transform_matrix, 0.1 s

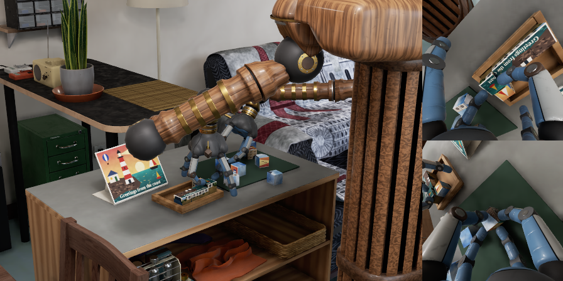R 682 121 46, -19 62 -76, 23 -73 -64, 32, tips 0 -26 178, 29 0 179, 0 25 178, -28 0 179. L 484 301 56, 0 0 -100, -30 95 0, 33, tips 0 26 163, 116 0 177, 0 -27 163, -115 0 177. Base. Camera -1192 1175 857, 84 -44 -33, -47 -88 0
right matrix: 0.956 0.227 -0.187 0.682 0.294 -0.730 0.617 0.121 0.003 -0.645 -0.764 0.046; gripper: 0.032; thumb: 0.000 -0.026 0.178; index: 0.029 0.000 0.179; middle: 0.000 0.025 0.178; ring: -0.028 0.000 0.179
left matrix: -0.953 -0.302 0.003 0.484 -0.302 0.953 -0.002 0.301 -0.002 -0.003 -1.000 0.056; gripper: 0.033; thumb: 0.000 0.026 0.163; index: 0.116 0.000 0.177; middle: 0.000 -0.027 0.163; ring: -0.115 0.000 0.177
base: 0.000 0.000 0.000

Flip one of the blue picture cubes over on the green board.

right gripper: 0.017; thumb: 0.000 -0.019 0.174; index: 0.016 0.000 0.173; middle: 0.000 0.015 0.172; ring: -0.016 0.000 0.173
left matrix: -0.953 -0.302 0.004 0.483 -0.302 0.953 -0.002 0.300 -0.003 -0.003 -1.000 0.049; gripper: 0.019; thumb: 0.000 0.020 0.159; middle: 0.000 -0.018 0.158
